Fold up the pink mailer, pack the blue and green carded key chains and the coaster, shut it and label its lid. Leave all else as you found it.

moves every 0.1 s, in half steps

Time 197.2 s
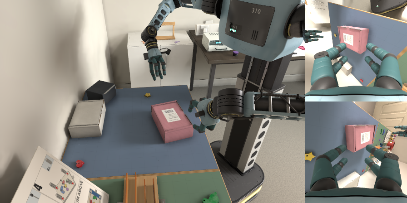C536 R503634482521571433521430432043t519470631i519530631m481530631r481469631e530563576 L535630396480574564522567429045t519531631i519470631m481470631r481531631e622586355

done
